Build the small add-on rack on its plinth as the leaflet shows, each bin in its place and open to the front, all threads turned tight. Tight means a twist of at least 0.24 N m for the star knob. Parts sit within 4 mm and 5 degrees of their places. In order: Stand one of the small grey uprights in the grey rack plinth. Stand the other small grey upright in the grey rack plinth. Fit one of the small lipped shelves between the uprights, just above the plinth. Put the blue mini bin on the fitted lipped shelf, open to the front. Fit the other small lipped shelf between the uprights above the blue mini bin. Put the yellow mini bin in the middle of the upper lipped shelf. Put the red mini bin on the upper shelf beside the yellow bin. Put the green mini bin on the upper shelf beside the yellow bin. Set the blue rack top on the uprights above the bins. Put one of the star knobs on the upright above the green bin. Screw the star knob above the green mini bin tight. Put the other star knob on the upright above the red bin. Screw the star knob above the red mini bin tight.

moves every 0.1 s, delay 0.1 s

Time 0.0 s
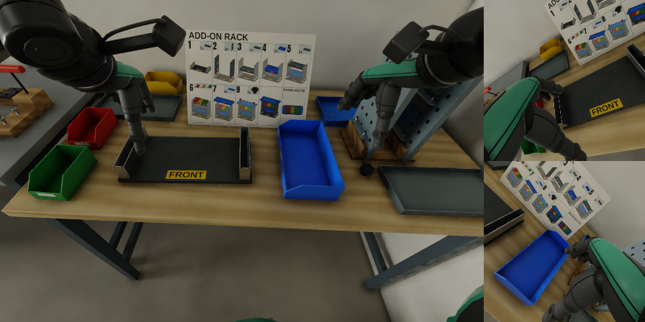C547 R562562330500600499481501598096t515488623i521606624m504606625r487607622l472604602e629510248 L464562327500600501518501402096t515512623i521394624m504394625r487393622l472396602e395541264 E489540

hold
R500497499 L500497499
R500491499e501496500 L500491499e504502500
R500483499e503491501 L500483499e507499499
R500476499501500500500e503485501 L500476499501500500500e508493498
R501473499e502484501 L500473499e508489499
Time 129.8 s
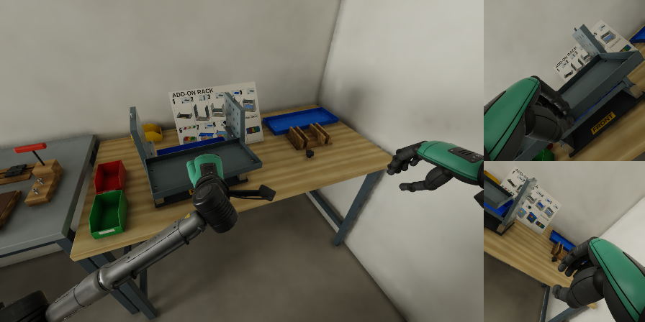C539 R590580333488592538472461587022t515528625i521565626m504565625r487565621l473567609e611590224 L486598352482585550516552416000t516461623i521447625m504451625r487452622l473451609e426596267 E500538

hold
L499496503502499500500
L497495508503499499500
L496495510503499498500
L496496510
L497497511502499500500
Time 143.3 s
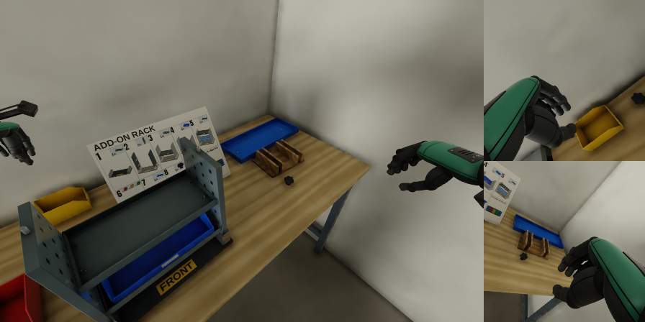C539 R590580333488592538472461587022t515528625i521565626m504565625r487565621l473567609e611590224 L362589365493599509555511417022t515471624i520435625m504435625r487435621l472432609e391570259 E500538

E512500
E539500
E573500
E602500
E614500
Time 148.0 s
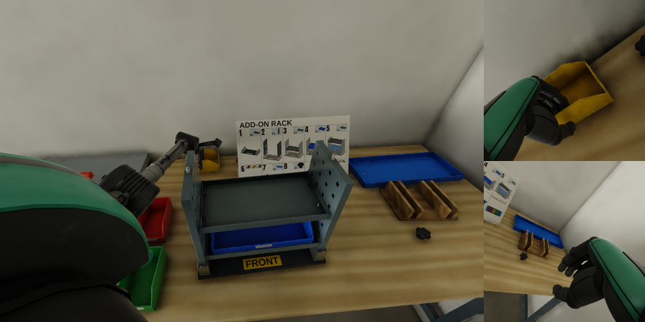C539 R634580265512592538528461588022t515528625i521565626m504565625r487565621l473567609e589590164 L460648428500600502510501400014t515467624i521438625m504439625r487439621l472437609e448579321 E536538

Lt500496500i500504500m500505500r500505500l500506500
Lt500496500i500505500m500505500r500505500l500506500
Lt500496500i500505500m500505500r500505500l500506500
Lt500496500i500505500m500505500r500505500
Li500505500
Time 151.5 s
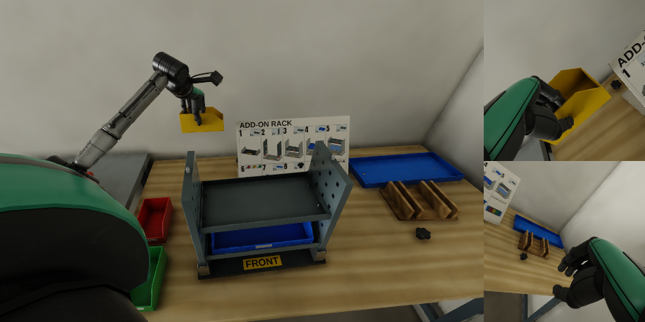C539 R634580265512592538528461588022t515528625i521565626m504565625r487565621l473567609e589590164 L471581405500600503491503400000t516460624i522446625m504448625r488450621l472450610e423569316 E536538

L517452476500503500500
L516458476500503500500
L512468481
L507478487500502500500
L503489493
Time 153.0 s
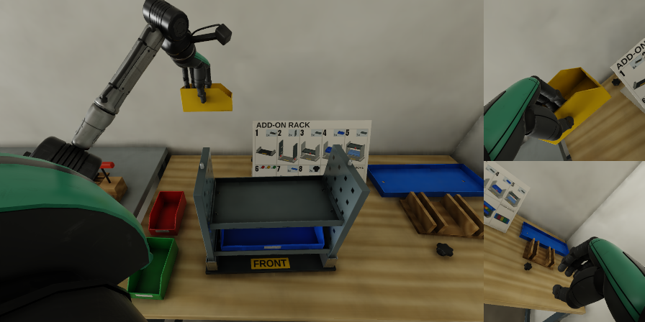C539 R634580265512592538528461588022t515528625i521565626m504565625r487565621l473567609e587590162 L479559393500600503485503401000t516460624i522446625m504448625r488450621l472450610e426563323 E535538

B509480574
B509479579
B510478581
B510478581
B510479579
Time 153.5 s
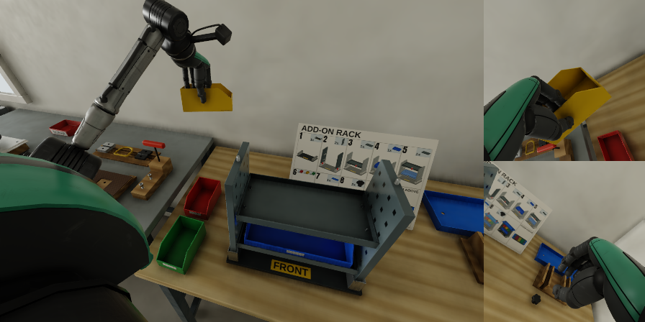C539 R634580265512592538528461588022t515528625i521565626m504565625r487565621l473567609e586590162 L479559393500600503485503401000t516460624i522446625m504448625r488450621l472450610e427563324 E536538

B509481575
B508482568
B507484560
B506486550
B505490539
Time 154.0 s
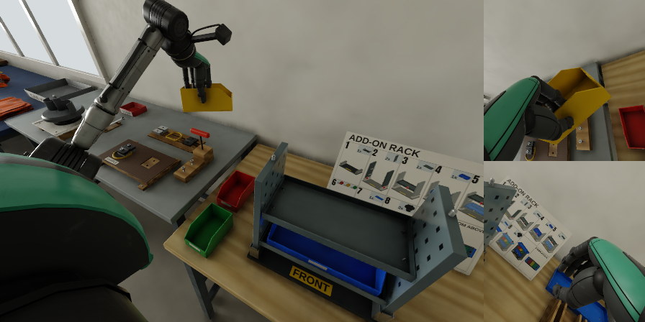C539 R634580265512592537528461588022t515528625i521565626m504565625r487565621l473567609e587590162 L479559393500600503485503401000t516460624i522446625m504448625r488450621l472450610e426563323 E536538

B503493526
B501497513
hold
hold
hold
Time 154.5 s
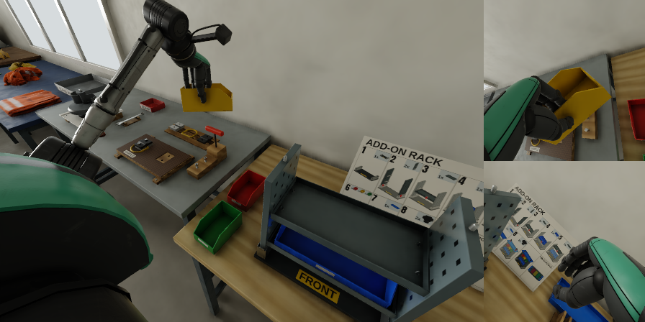C539 R634580265512592537528461588022t515528625i521565626m504565625r487565621l473567609e589590164 L479559393500600503485503401000t516460624i522446625m504448625r488450621l472450610e425563321 E536538

hold
hold
L509495494501506500500
L517489488501513500500
L527483480502520500500
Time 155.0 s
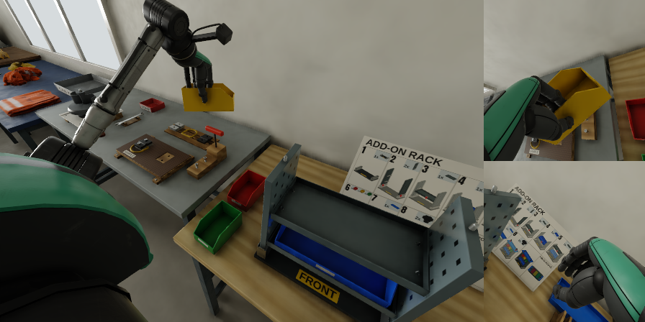C539 R634580265512592537528461588022t515528625i521565626m504565625r487565621l473567609e589590164 L481558391500600504480504402000t516460624i522446625m504448625r488450621l472450610e425563321 E536538

L535479473502524499500
L541478467502527499500
L543478465502528499500
L544480463502528498500
L544482462502528498500e517496509
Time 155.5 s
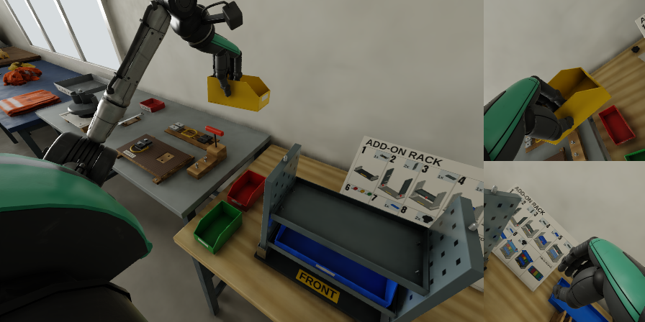C539 R634580265512592537528461588022t515528625i521565626m504565625r487565621l473567609e589590164 L500547376503600508440508420000t516460624i522446625m504448625r488450621l472450610e431562325 E536538

L545486461502528498500e516493509
L545490461502529497500e519497508
L545496461501530497500
L545501461500531497500
L544508463500531497500
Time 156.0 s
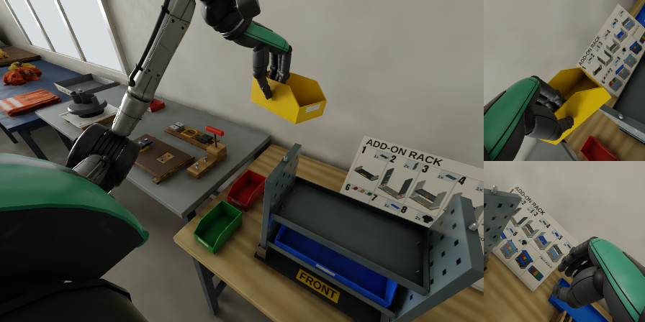C539 R634580265512592537528461588022t515528625i521565626m504565625r487565621l473567609e589590164 L523542356510599508409512460000t516460624i522446625m504448625r488450621l472450610e442561329 E536538

L542515465500531497500
L539524468500531497500
L537531470500531497500
L533539474500531497500
L530544478499531497500
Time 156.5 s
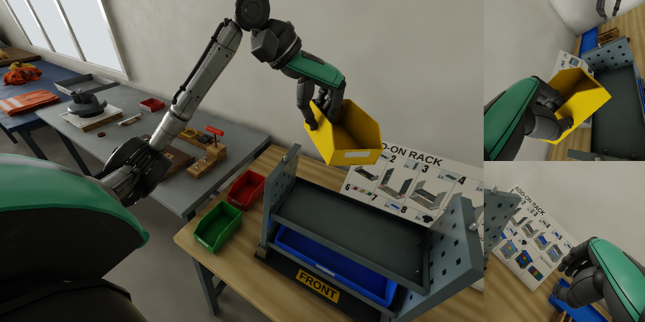C539 R634580265512592537528461588022t515528625i521565626m504565625r487565621l473567609e589590164 L544554339516599502402516515000t516460624i522446625m504448625r488450621l472450610e455568329 E536538

L525549483499529497500
L522552486499528497500
L517551490499525498500t499487495m500505497r500502499
L513547493499521498500
L508536496500515499500
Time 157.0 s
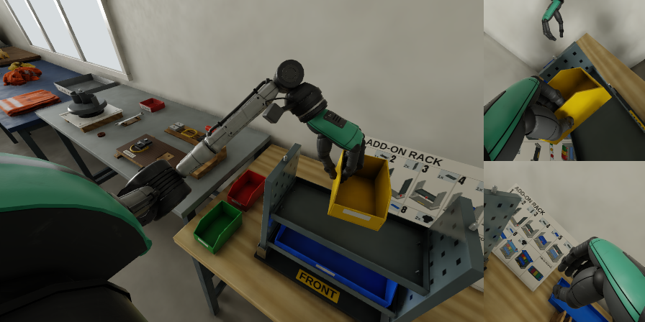C539 R634580265512592537528461588022t515528625i521565626m504565625r487565621l473567609e589590164 L555579331518598491422520559000t516460624i522446625m504448625r487450621l472450610e463578324 E536538

L505524498500510499500
L502511499
hold
hold
L500499500500500500500
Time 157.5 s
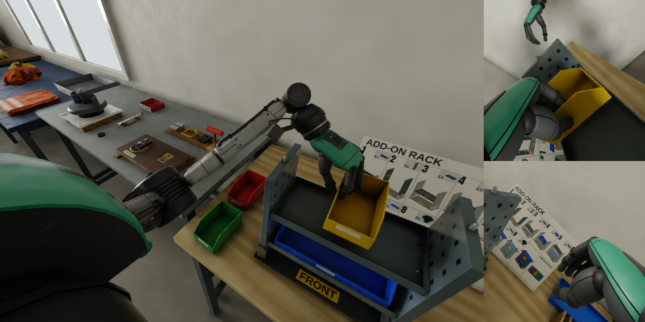C539 R634580265512592538528461588022t515528625i521565626m504565625r487565621l473567609e589590164 L557588330518598489429521568000t516460624i522446625m504448625r487450621l472450610e466581321 E536538

hold
L500500500
L497502500502501499500
L495505501503501498500
L496507501503501497500
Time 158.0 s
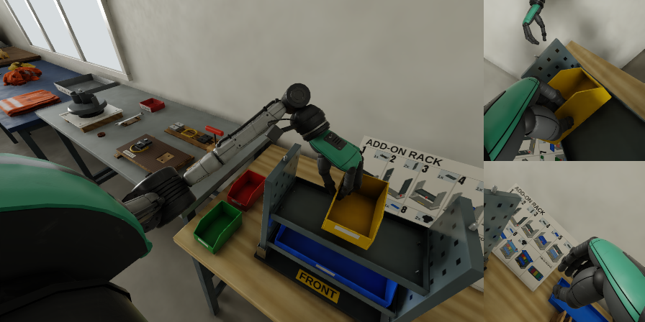C539 R634580265512592538528461588022t515528625i521565626m504565625r487565621l473567609e589590164 L557588330518598490430520569000t516460624i522446625m504448625r487450621l472450610e466581321 E536538

L498507500503500498500
L499507500502500499500
L500507499
L499507498
L497505496
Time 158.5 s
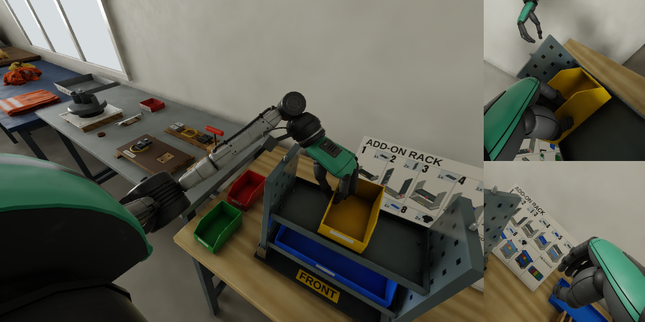C539 R634580265512592538528461588022t515528625i521565626m504565625r487565621l473567609e589590164 L556592330521598493431520570000t516460624i522446625m504448625r487450621l472450610e463583320 E536538

L497505497499500500500
L499505499498500501500
L501507501497500502500
L503508503497500502500t498487495i498511496r501502499
L502507503497500502500
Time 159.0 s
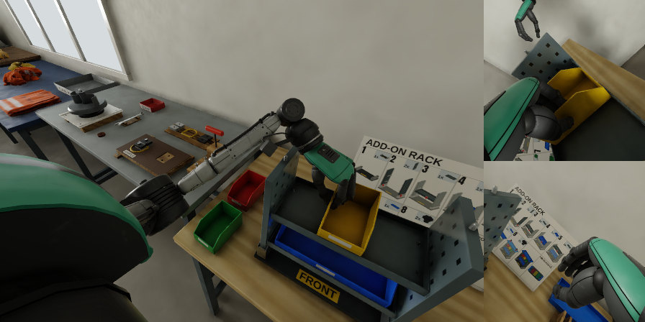C539 R634580265512592538528461588022t515528625i521565626m504565625r487565621l473567609e589590164 L556596330519598490431520569000t516460624i522446625m504448625r487450621l472450610e463584319 E536538

L501505502
L500503501499500501500
hold
hold
hold
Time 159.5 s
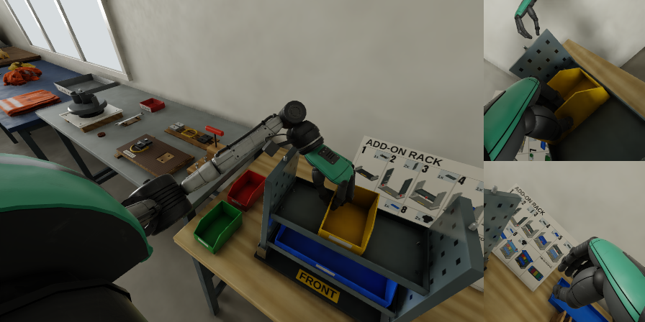C539 R634580265512592538528461588022t515528625i521565626m504565625r487565621l473567609e589590164 L556597330517598488430521569000t515460624i520446625m503448625r488450621l472450610e464584319 E536538

Lt499490496i500508497m501504498r500501500
Lt500497499i500503499m500501499r500501500
Lt500501500i500499500m500499500r500499500l500499500
Lt500501500i500499500m500499500r500498500l500498500
Lt500502500i500498500m500498500r500498500l500497500
Lt500502500i500498500m500498500r500497500l500497500
Lt500506500i500494500m500493500r500493500l501494500
Lt500508500i500492500m500490500r500488500l499487500
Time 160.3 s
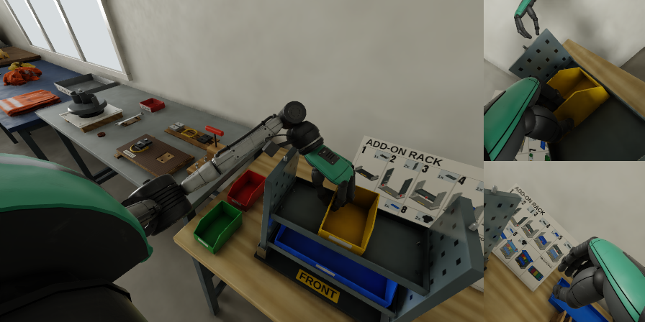C539 R634580265512592538528461588022t515528625i521565626m504565625r487565621l473567609e589590164 L556598330517598488430521569004t515463624i521442626m504445625r488447621l472446610e464584319 E536538

Ll500488500
Lr500493500l500491500
Lt500502501
hold
Lt500501500
hold
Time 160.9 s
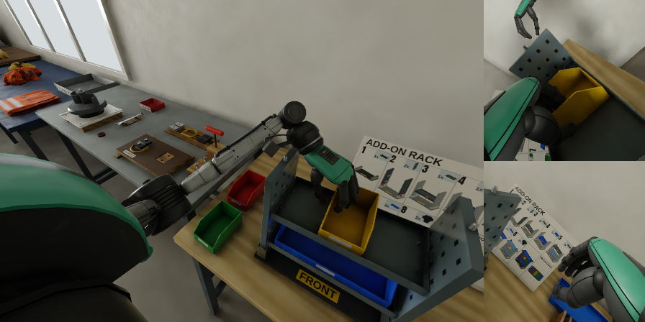C539 R634580265512592538528461588022t515528625i521565626m504565625r487565621l473567609e589590164 L556598330517598488430521569021t515471624i521435626m504436625r488434621l472432610e464584319 E536538

L500499500
L500492500
L500483500
L500475500
L500471499
L501475499
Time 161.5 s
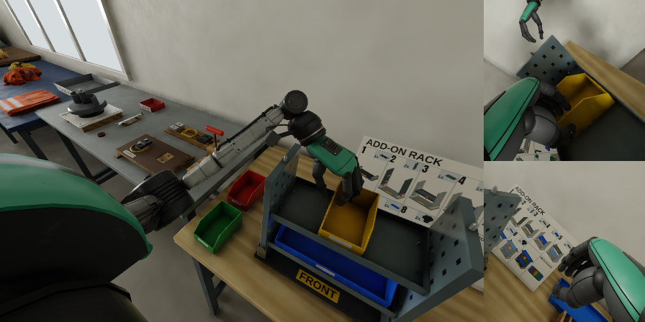C539 R634580265512592538528461588022t515528625i521565626m504565625r487565621l473567609e589590164 L556590330517598488430521569021t515471624i521435626m504436625r488434621l472432610e465582321 E536538

L500482500
L500490500
hold
hold
hold
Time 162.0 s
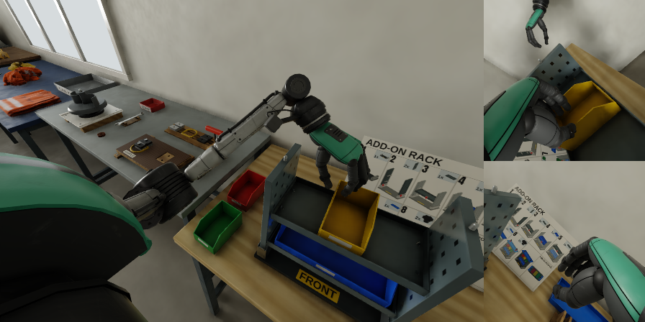C539 R634580265512592538528461588022t515528625i521565626m504565625r487565621l473567609e589590164 L556584330517598488430521569021t515471624i521435626m504436625r488434621l472432610e467579323 E536538

L500490504500496500500
L500477509500490501500
L497461515501482502500
L493452520501476503500
L485447527501470503500
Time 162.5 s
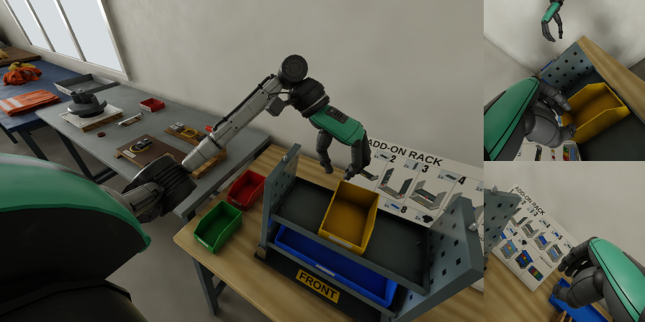C539 R634580265512592538528461588022t515528625i521565626m504565625r487565621l473567609e589590164 L555573335517598492419519555021t515471624i521435626m504436625r488434621l472432610e466576325 E536538

L477449532501465504500
L468458536501462504500
L463470539501461504500
L460486542500461504500
L459501544499462504500
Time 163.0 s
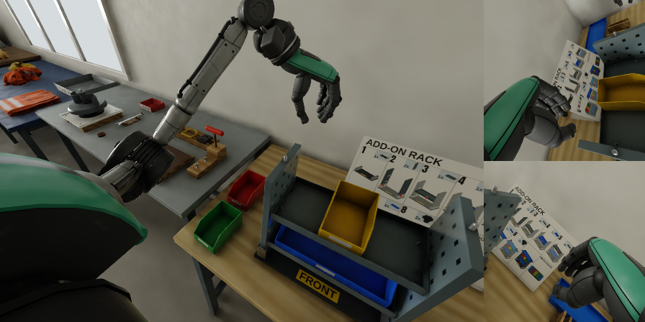C539 R634580265512592538528461588022t515528625i521565626m504565625r487565621l473567609e589590164 L541552353512599503401513495021t515471624i521435626m504436625r488434621l472432610e456566330 E536538

L462519545498466504500
L467531544499470504500
L473542541499474503500
L478549537499478503500
L483555534498483502500
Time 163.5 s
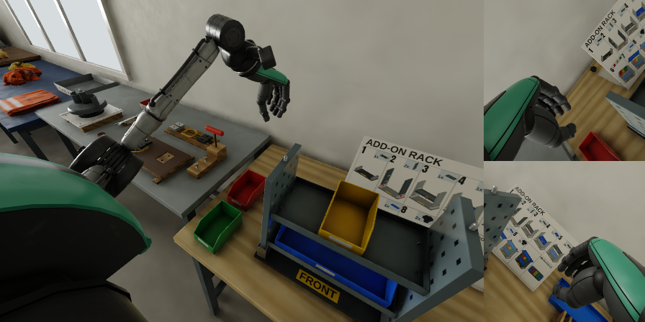C539 R634580265512592538528461588022t515528625i521565626m504565625r487565621l473567609e589590164 L524565375505600504418507443021t515471624i521435626m504436625r488434621l472432610e441566327 E536538

L487557532499486502500
L491559530499488502500
L494561527499490502500
L497562526499492501500
L499563524499493501500
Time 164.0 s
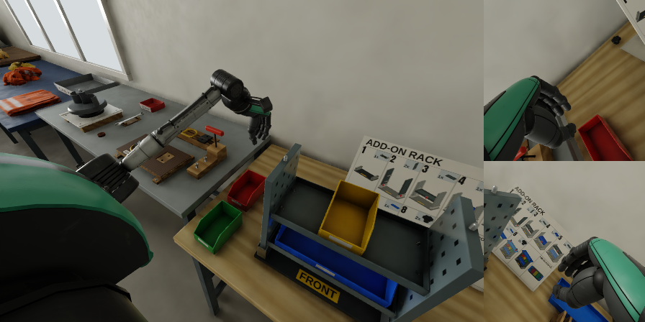C539 R634580265512592538528461588022t515528625i521565626m504565625r487565621l473567609e589590164 L518594391502600502433503426021t515471624i521435626m504436625r488434621l472432610e438573322 E536538

L502563523499494501500
L503562521499496501500
L504557519500497501500
L504551516500498501500
L505539511500499500500
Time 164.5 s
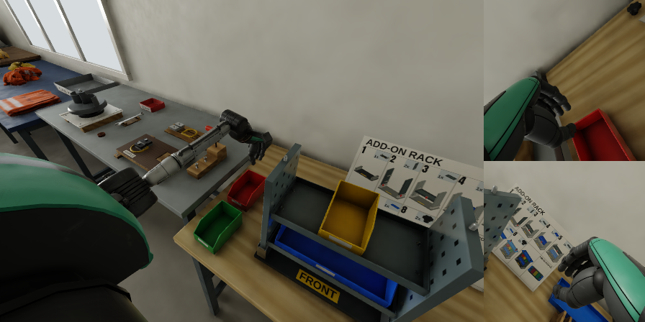C539 R634580265512592538528461588022t515528625i521565626m504565625r487565621l473567609e589590164 L519624403500600500440500420021t515471624i521435626m504436625r488434621l472432610e446580320 E536538

L504526507
L503513503
hold
hold
L500500499500499500500
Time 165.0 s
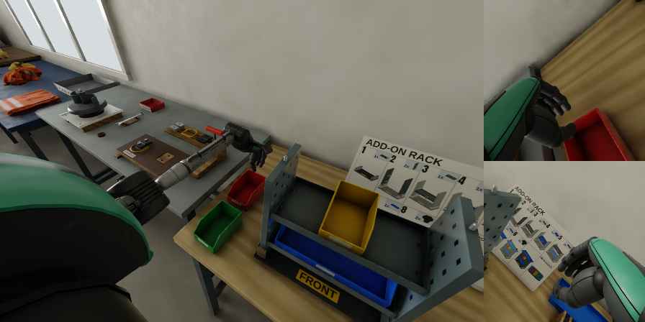C539 R634580265512592538528461588022t515528625i521565626m504565625r487565621l473567609e589590164 L520633406500600500441500420021t515471624i521435626m504436625r488434621l472432610e452582320 E536538

hold
hold
L501509499
L501519499501500499500
L501527498
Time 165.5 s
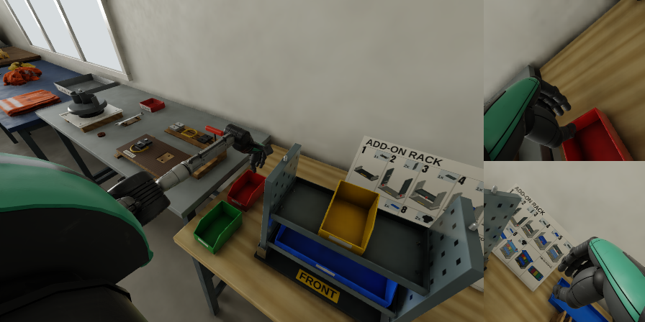C539 R634580265512592538528461588022t515528625i521565626m504565625r487565621l473567609e589590164 L520636406500600500441500419021t515471624i521435626m504436625r488434621l472432610e453582320 E536538

L500527499
L500524500
L500519500
L500511500
hold
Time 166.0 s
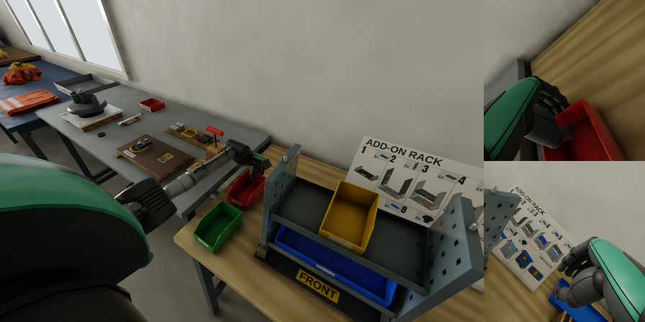C539 R634580265512592538528461588022t515528625i521565626m504565625r487565621l473567609e589590164 L520648405501600501441501419021t515471624i521435626m504436625r488434621l472432610e456585318 E536538

hold
L500499500
Lt500498500i500504500m500502500r500502500l500504500
Lt500496500i500506500m500505500r500504500l500506500
Lt500496500i500506499l500506500
Lt500496500i500506499m500505500r500504500l500506500
Lt500497500i500505500m500505500r500504500l500506500
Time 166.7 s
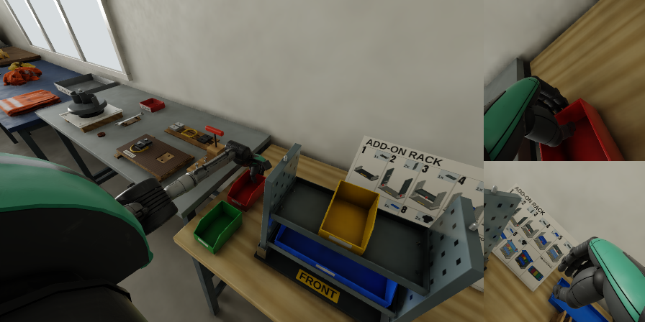C539 R634580265512592538528461588022t515528625i521565626m504565625r487565621l473567609e589590164 L520648405501600501441501419013t515468624i521440625m504440625r488438621l472438610e457585318 E536538

Lt500497500m500505500r500504500l501506500
Lt500496500i500504500m500505500r500504500l501506499
Li500505500m500505500r500504500
Lt499496500r500504500l500502500
Lt499500500i500501500m501501500r500505500l500501500
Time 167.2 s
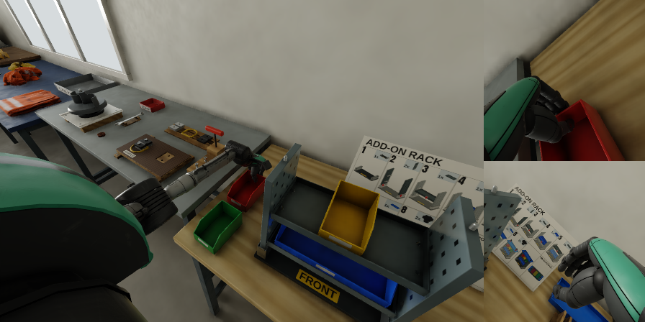C539 R634580265512592538528461588022t515528625i521565626m504565625r487565621l473567609e589590164 L520648405501600501441501419002t516463624i521447626m504447625r488444621l473447609e457585318 E536538

Lt500493498i500503498m501501499r500508500l500503500
Lt502487495i500506497m501503498
Lt502483493i500508496m500504497r500502499
Li499509496r500502499l500501500
L500498500i499510496l500501500
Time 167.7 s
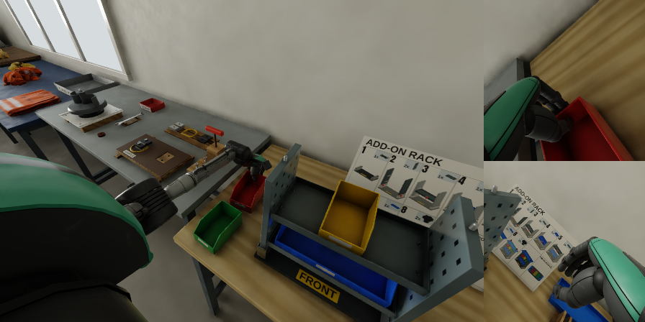C539 R634580265512592538528461588022t515528625i521565626m504565625r487565621l473567609e589590164 L520648405501600501441501419000t516461624i521447625m504449625r487451622l473450609e457585318 E536538

L500491500t501485495m500504499
L500483500
L500473500r501502499
L500468500
L500465501
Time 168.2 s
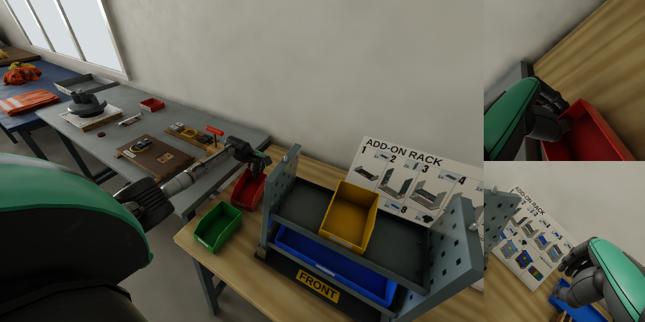C539 R634580265512592538528461588022t515528625i521565626m504565625r487565621l473567609e589590164 L520642405501600501441501419000t516462624i521448625m504449625r487451621l472451609e454584318 E536538

L501467500
L501473500
L501481500
L500490500
hold
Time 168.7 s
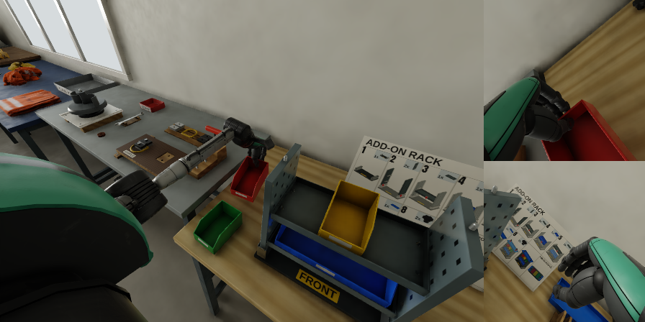C539 R634580265512592538528461588022t515528625i521565626m504565625r487565621l473567609e589590164 L520628405501600501441501419000t516462624i521448625m504449625r488452621l472451609e451582320 E536538

hold
L497489502499503500500
L494477504499505500500
L492462507499508500500
L491453507499511500500
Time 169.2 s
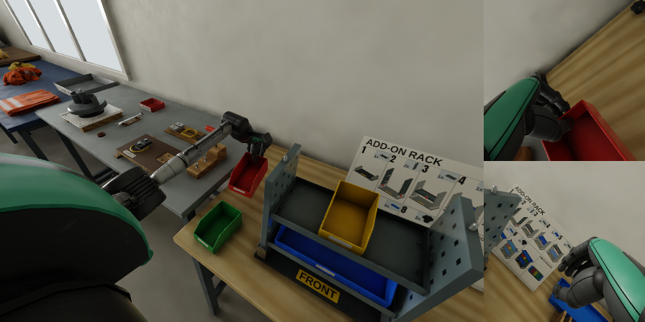C539 R634580265512592538528461588022t515528625i521565626m504565625r487565621l473567609e589590164 L519623406501600500439501421000t516462624i521448625m504449625r488452621l472451609e450580321 E536538

L492444506498512501500
L496441503498512501500t501483493m500502499r500501500
L501439498498511501500
L506441493498511501500
L512444488498509501500
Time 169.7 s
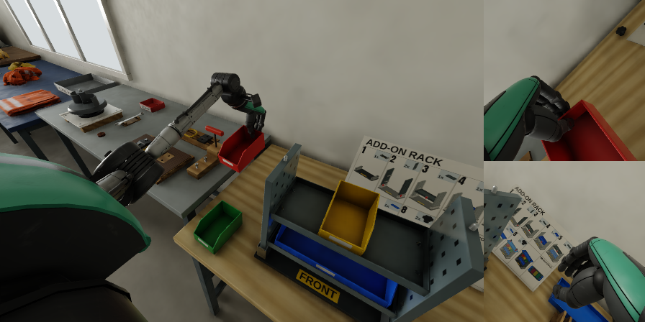C539 R634580265512592538528461588022t515528625i521565626m504565625r487565621l473567609e589590164 L516595408499600498424498435000t516462624i521448625m504449625r488452622l472451609e451569328 E536538

L517447485498508502500
L521451480498506502500
L525455476498505502500
L530460471498503502500
L533464468498501502500e519485504
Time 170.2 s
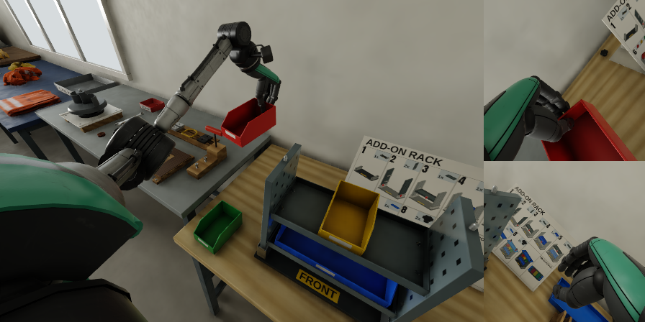C539 R634580265512592537528461588022t515528625i521565626m504565625r487565621l473567609e589590164 L525569399496600496416494445000t516462624i521448625m504449625r488452622l472451609e458559333 E536538

L537469464498500502500
L539473462498499502500
L540479460498498502500
L540484459498497502500
L540491457498495502500
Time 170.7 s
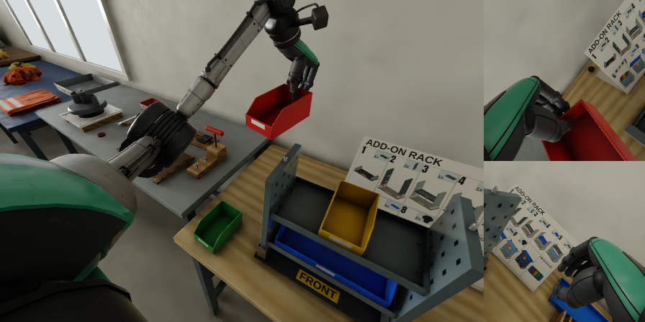C539 R634580265512592537528461588022t515528625i521565626m504565625r487565621l473567609e589590164 L543554380492599493417490445000t516462624i521448625m504449625r488452622l472451609e470553334 E536538

L540498456498493502500
L537507455497492502500r500502499
L531516456497491502500
L518530463497491503500
L504540472497491503500
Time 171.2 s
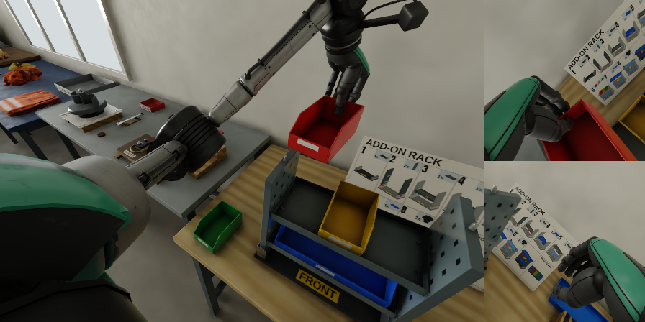C539 R634580265512592537528461588022t515528625i521565626m504565625r487565621l473567609e589590164 L562555358490599488425485436000t516462624i521448625m504449625r487452621l472451609e483555330 E536538

L489543485497492502500
L480539496498494502500
L479530503498496502500e476516499
L485520503
L492509502499499500500
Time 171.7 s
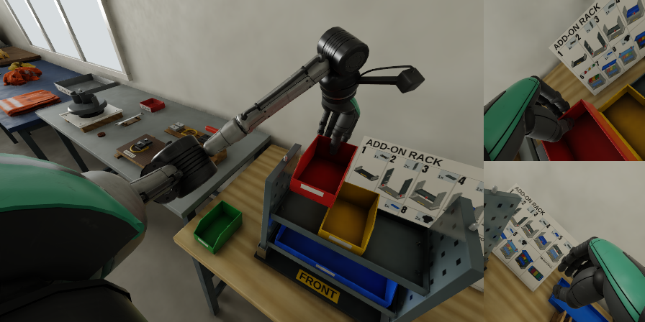C539 R634580265512592538528461588022t515528625i521565626m504565625r487565621l473567609e589590164 L558574350488598483434479428000t516462624i521448625m504449625r487452621l472451609e476567328 E536538

hold
hold
hold
L496504502501500500500
L493509503
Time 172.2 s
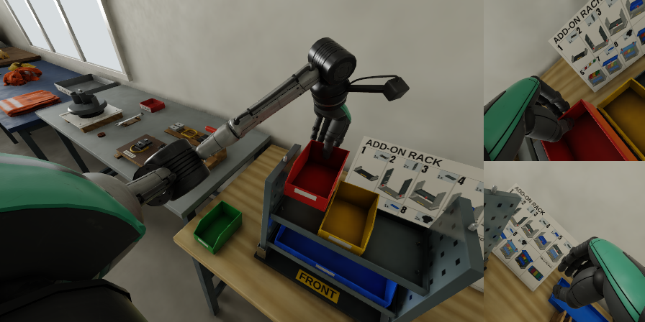C539 R634581265512592538528461588022t515528625i521565626m504565625r487565621l473567609e588591164 L556577351489598482435479427000t516462624i521448625m504449625r487452621l472451609e474569328 E536538

L493511502501501500500
L497511501t500484493r501503499
L500514500500500500500
L500517500
L499518499502500499500
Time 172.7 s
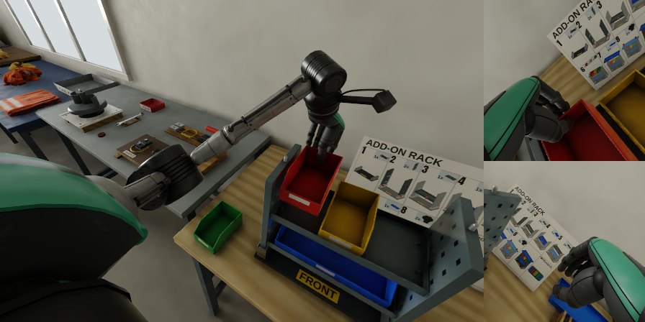C539 R634581265512592538528461588022t515528625i521565626m504565625r487565621l473567609e589591164 L554582352489598484434480427000t516462624i521448625m504449625r488453621l472451609e470572327 E536538

L499516499504500497500
L499512499504500497500
L499508499503500498500
L499506500502500499500
L500507499
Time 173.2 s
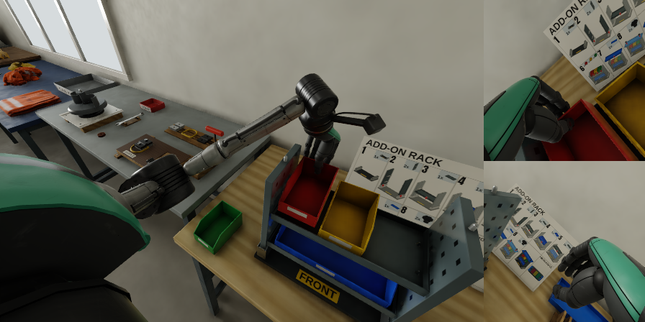C539 R634580265512592538528461588022t515528625i521565626m504565625r487565621l473567609e589590164 L554590352492599488434486426000t516462624i521448625m504449625r488453621l472451609e466576325 E536538

L501506496
L501505493
L501506494
L502507497498500501500
L503509500497500502500t500483494m501501500
